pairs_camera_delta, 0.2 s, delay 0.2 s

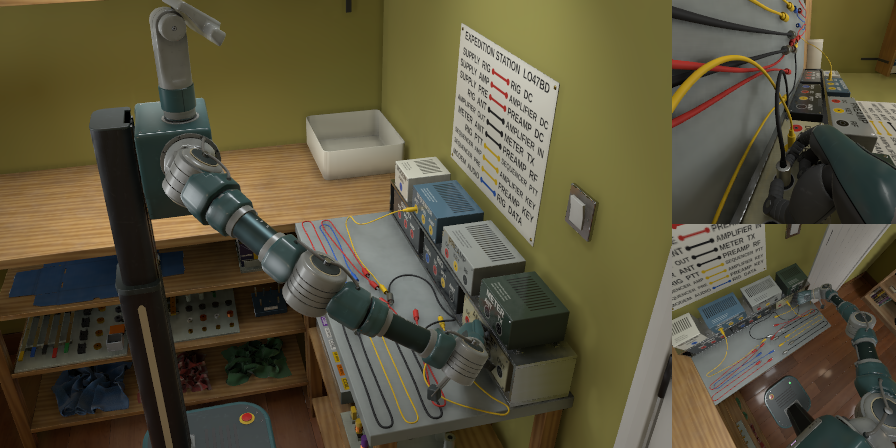R 333 286 1460, 71 37 61, -37 -54 76, 8, tips 24 30 107, 19 61 108, 7 45 63, -10 43 56, -21 41 50. Base. Camera 1031, -1 -86 -51

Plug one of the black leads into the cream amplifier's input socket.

position x=-12 y=-8 z=-10 rotation rx=-0.3 ry=+0.1 rz=+1.9 grip=+6 thumb thumb_x=-5 thumb_y=-4 thumb_z=+0 index index_x=-1 index_y=+7 index_z=-1 middle middle_x=+0 middle_y=-1 middle_z=+7 ring ring_x=+0 ring_y=-2 ring_z=+6 little little_x=+0 little_y=-3 little_z=+9 | base forward=+0 left=+0 turn_left=+0.0
